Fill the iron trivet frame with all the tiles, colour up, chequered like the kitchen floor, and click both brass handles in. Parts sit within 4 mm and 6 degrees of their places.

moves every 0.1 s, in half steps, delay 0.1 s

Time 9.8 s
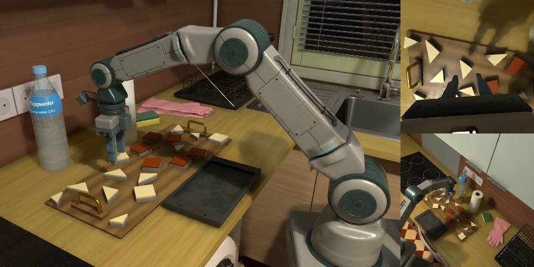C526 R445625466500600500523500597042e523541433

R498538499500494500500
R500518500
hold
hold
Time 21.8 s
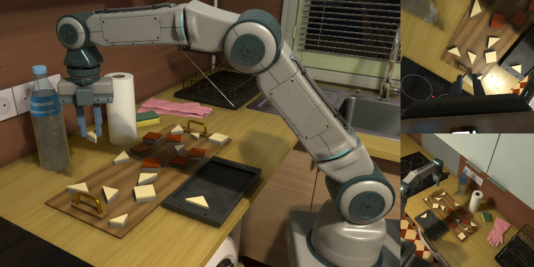C526 R443594437499600500598501518023e526535415

R593552505501496498500
R590558506500494500500
R589562505498494499500
R583564506498494499500
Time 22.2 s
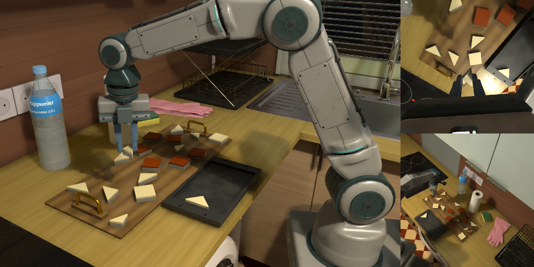C526 R460603438499600501598501521023e542524413

R580568506501494498500
R579570505501496498500
R574570505500496500500
R568568503500494500500
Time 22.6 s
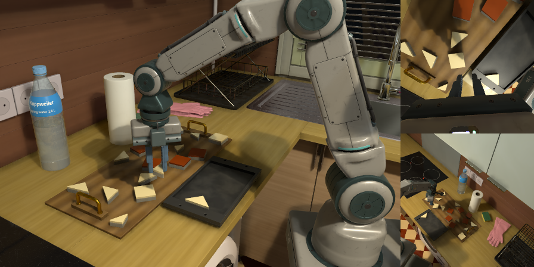C526 R479620439499600500597500525023e551519413

R552556502500494500500
R535540502
R518522502500498500500
R509510501
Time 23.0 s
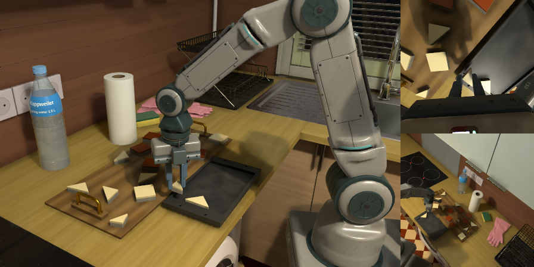C526 R489630440499600500596501528023e554518414

hold
R500500500
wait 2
R500502500498498499500
R500508500
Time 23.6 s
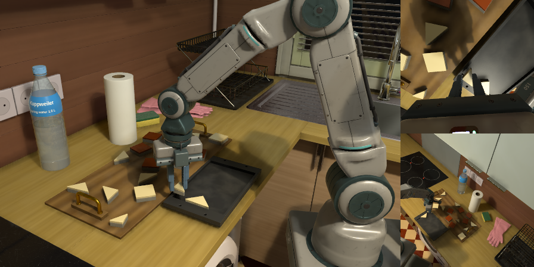C526 R489631440499600500596501529023e554518414

R500520500
R500528500
R498524499
R494512498
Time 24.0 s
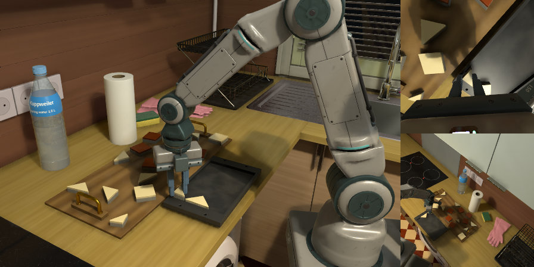C526 R489635440500600500596500530023e552519415

hold
hold
R500500500
hold
R500500500500500500510
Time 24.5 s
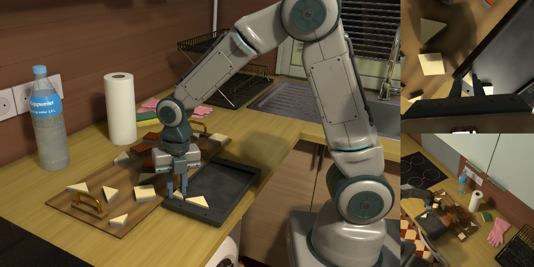C526 R488636440499600500596501530023e550520415

R500500500500500500506
hold
hold
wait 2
R500490500
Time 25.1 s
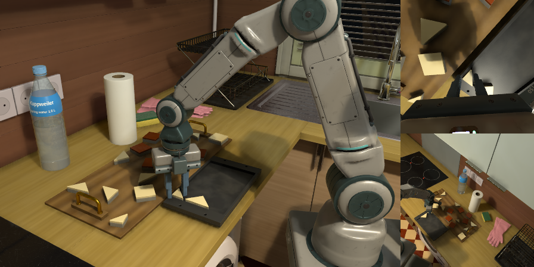C526 R488636440499600500596501530029e550520415

R497478501
R482472502500498500500
R462472503500496500514
R439478504500494500500
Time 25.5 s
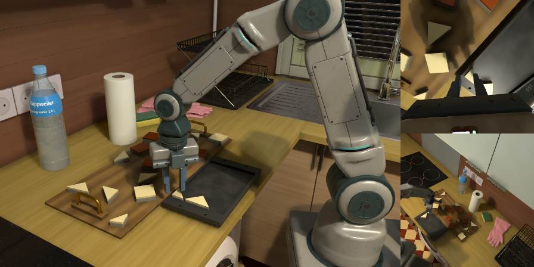C526 R486632440499600500595501530029e551520415

R423482503500494500500
R415490505500494500500
R412496505500494500500
R413500506500492500500
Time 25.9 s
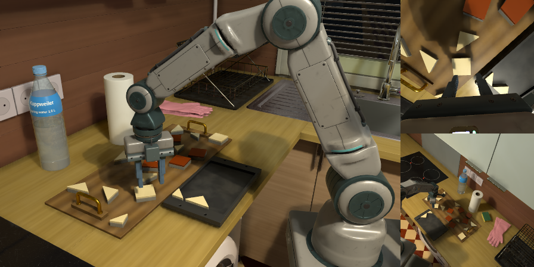C526 R472629440500600500594500534043e543524415

R415504508502492501500
R421508507502494501500
R429512505499494502500
R447514503499494502500
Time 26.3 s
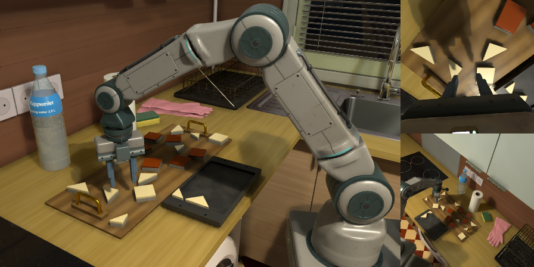C526 R455629442500600500592500539043e529532417

R468516505
R486510503502498501500
R494502501500498500500
hold
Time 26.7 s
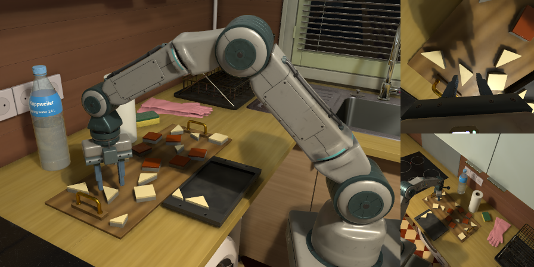C526 R447632442500600500591500541043e523537418

hold
R500514500
R500524500
R500526500
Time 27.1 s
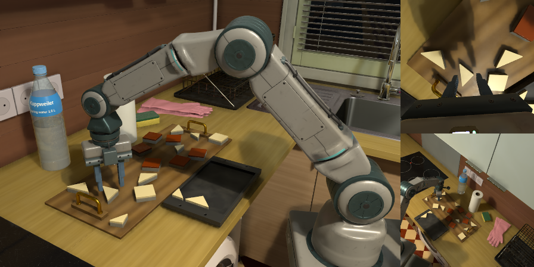C526 R446634442500600500591500542043e523538418

R500516500
R500508500
R500504500
hold
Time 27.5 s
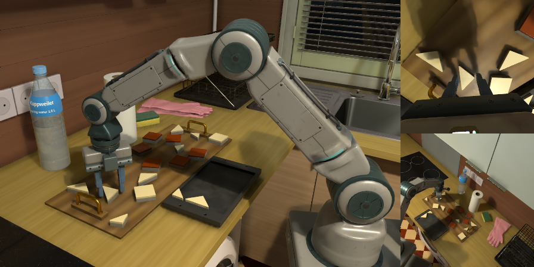C526 R446637442500600500591500542043e521539419

R500500500500500500460
R500500500500500500460
R500500500500500500490
R500500500500500500490
R500500500500500500490
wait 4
R500484500
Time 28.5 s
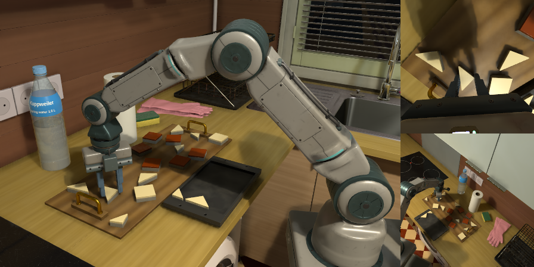C526 R446637442500600500591500542033e521539419

R503470499
R517462504502510501500
R534464506500524500500
R557470509500532500500
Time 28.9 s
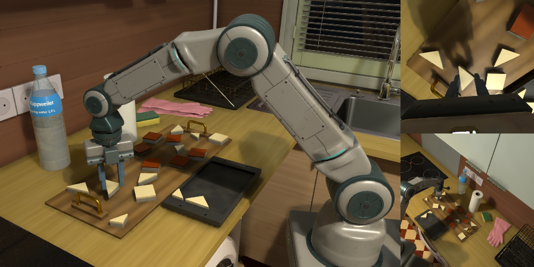C526 R448631443499600500593500537033e524537418

R573476513500536500500
R584482516500536500500
R585486517500538500500
R585492517500538500500
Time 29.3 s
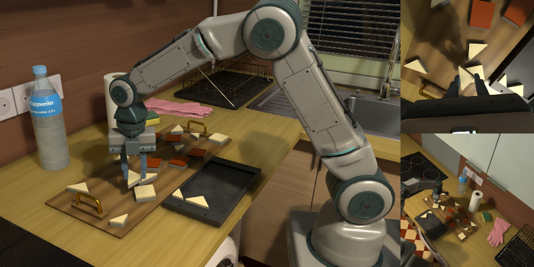C526 R464627446499600500599501513033e535528416

R585496517499538497500
R586502515499536497500
R585504514500536500500
R584510516500538500500
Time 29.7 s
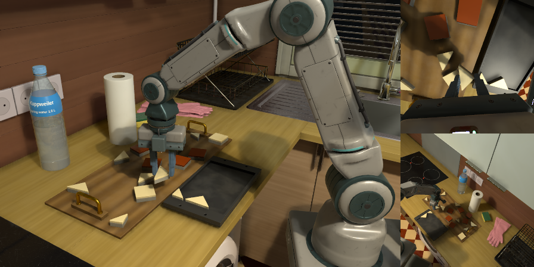C526 R482627449499600500599501485033e546522415

R581514516501538498500
R561518513501534498500
R542516506500530500500
R519512503500522500500
